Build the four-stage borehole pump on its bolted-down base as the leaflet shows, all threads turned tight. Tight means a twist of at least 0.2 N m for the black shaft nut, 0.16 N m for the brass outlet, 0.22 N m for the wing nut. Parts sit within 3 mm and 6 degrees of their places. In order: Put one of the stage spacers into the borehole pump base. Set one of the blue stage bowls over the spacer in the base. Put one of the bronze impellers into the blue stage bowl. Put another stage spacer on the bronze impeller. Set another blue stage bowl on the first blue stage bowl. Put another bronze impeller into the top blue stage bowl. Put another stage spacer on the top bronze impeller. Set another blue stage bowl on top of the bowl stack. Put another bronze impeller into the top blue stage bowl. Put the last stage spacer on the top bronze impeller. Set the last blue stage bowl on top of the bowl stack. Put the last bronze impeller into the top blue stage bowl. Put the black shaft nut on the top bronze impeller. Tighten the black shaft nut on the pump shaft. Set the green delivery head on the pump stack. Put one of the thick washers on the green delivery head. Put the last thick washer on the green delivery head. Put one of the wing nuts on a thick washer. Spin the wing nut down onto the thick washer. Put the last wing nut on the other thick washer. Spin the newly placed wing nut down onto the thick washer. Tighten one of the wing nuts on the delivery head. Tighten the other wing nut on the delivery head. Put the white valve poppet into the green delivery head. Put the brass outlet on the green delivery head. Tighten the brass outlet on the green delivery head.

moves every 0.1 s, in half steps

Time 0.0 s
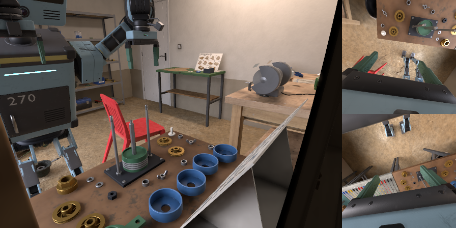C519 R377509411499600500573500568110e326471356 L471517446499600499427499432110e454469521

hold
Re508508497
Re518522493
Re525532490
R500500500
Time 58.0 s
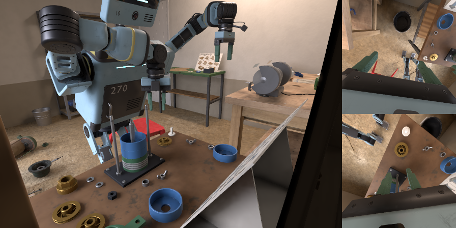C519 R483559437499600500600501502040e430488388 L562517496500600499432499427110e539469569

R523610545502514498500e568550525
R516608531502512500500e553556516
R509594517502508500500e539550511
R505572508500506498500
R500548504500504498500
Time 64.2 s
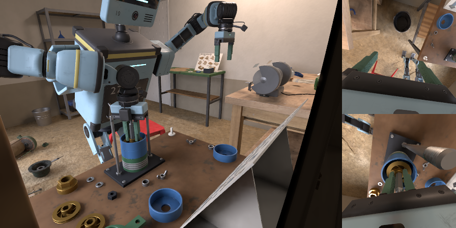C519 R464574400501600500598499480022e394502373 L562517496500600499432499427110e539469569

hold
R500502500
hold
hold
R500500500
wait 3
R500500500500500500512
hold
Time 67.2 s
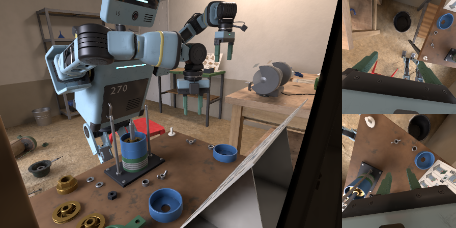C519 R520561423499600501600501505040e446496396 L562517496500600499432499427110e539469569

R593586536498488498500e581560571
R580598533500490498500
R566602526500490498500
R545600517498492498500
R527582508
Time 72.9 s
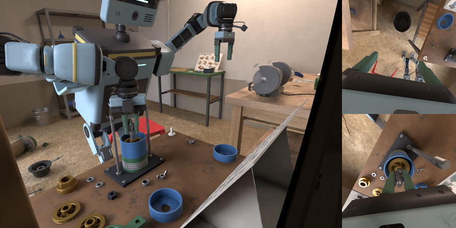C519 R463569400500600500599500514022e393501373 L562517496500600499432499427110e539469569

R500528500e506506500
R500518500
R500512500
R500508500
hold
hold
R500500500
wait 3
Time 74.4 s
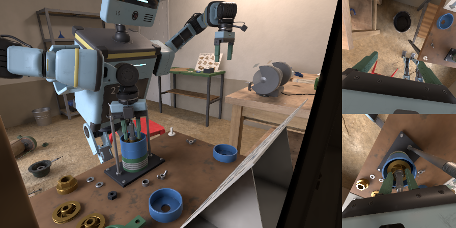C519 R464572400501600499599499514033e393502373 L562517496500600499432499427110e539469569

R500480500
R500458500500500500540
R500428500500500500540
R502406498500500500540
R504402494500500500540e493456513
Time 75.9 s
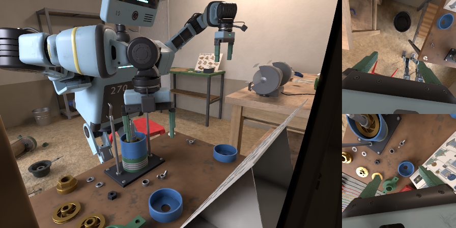C519 R485558365500600501599500514104e407499375 L562517496500600499432499427110e539469569

R547588425
R540600437
R531604452
R520594469498500500500e537546509
R511578483
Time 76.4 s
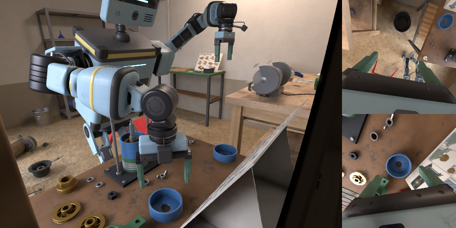C519 R493583352500600501599500514104e421513377 L562517496500600499432499427110e539469569

R506554494
R502532498
R500512498
R500504500
hold
hold
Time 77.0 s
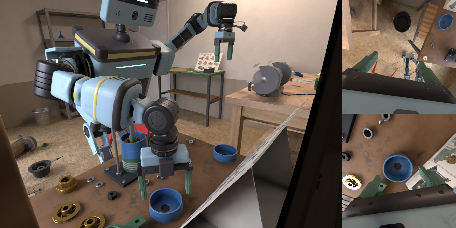C519 R493589352500600500599500514104e423517378 L562517496500600499432499427110e539469569

R496512502
R494526502
R494532502
R498530500
R500526500
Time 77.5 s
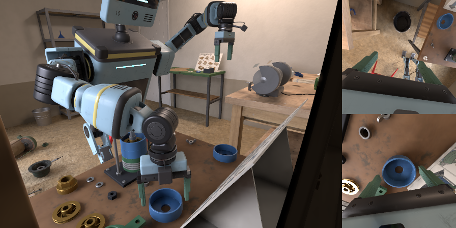C519 R492596352500600500599500514104e423520378 L562517496500600499432499427110e539469569

R500522500500500500474
hold
R500504500
hold
R500498500
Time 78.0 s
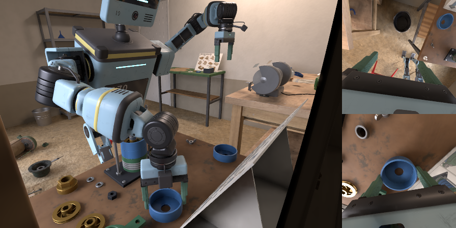C519 R492598352500600500599500514088e423522378 L562517496500600499432499427110e539469569

R500482500
R498460502
R491428515
R482404527
R473392546e451430489
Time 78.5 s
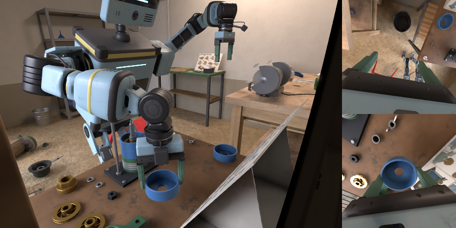C519 R490581356501600500599500514087e418514376 L562517496500600499432499427110e539469569

R464396561
R457402571
R451410578
R450414584
R448418586
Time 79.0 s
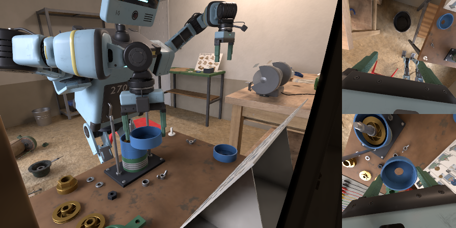C519 R478556376501600499599500514087e402499374 L562517496499600499432499427110e539469569

R448422588e456458507
R448428588e459460509
R451446580e466470508
R459468567e476482506
R470498552504500502500e482494501
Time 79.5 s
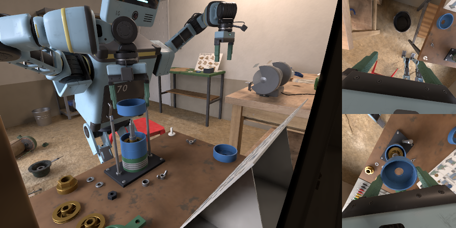C519 R466542396500600499599500514087e392490376 L562517496500600499432499427110e539469569

R479520538
R489530521
R497528508
R498516502
R500506500
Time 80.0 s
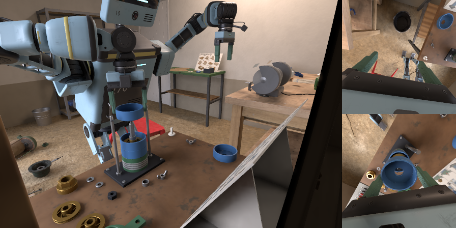C519 R463548400500600500599500514087e391492375 L562517496500600499432499427110e539469569

hold
hold
R500510500498500498500
R500522500
R500540502
R500554500
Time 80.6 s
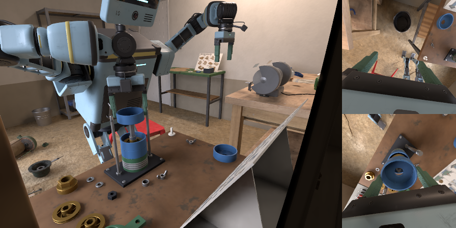C519 R464553400501600499599499514087e391494375 L562517496500600499432499427110e539469569

R500560500
R500558500e506516496
R500544500e506512498
R500528500
R498518500
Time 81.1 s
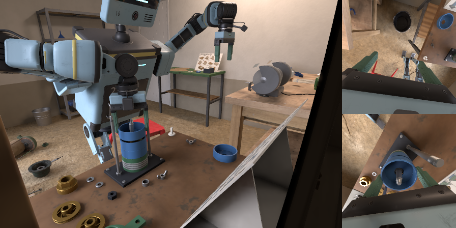C519 R464566400500600499599500514087e393499373 L562517496499600499432499427110e539469569

R500512500
hold
hold
R500502500500500500512
hold
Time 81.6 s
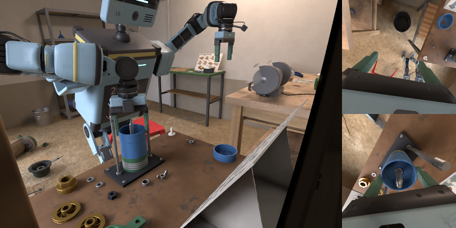C519 R464568400500600499599500514088e393500373 L562517496500600499432499427110e539469569

hold
hold
R500498500
R500484500
R500466500
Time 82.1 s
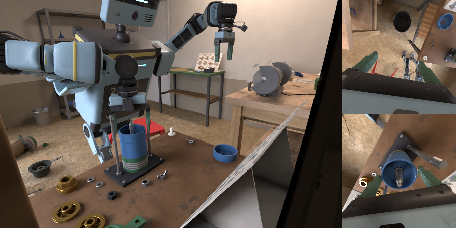C519 R464566400500600499599500514099e393500373 L562517496500600499432499427110e539469569

R498440498500502500500
R495422492500502500460
R489416483500504500460e477466510
R480422471500504500460e469470510
R469440458500504500460
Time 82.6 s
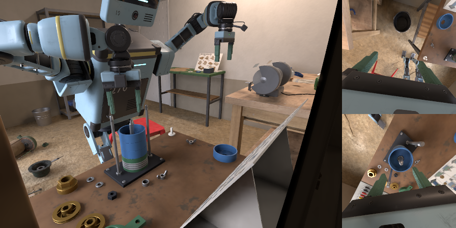C519 R460546396501600499599499512064e387493375 L562517496500600499432499427110e539469569

R458464445500506500469
R449488427500508500500
R440512414500508502500
R436532408500508502500e430536505
R436546408500510500500e434536509
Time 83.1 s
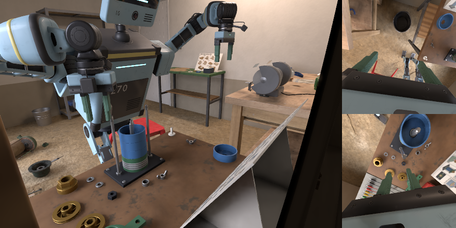C519 R445547375501600500600499504040e370499376 L562517496500600499432499427110e539469569

R438556412500510500500
R440568418498510502500
R447580425498508500500
R453590433500508500500
R462600446500508500500
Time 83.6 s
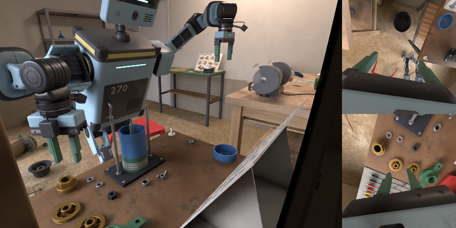C519 R430568354500600501600500496040e358510378 L562517496500600499432499427110e539469569

R471606458498508500500
R482598473498506500500e500516498
R491582487
R498558494
R498538500500502500500
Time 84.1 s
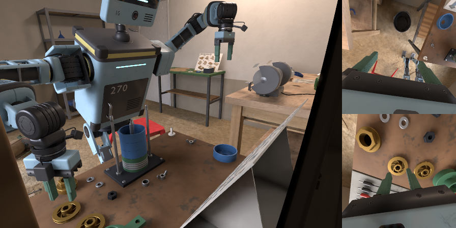C519 R427590349500600500600500492040e358515378 L562517496500600499432499427110e539469569

R500516500
hold
hold
R498510502
R496522504
R496530504
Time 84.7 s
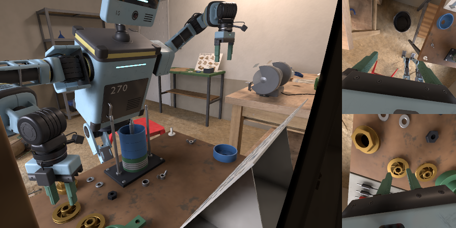C519 R426593350500600500600500491040e358516378 L562517496500600499432499427110e539469569

R498530502
R500524500
R500518500500500500473
R500510500
hold
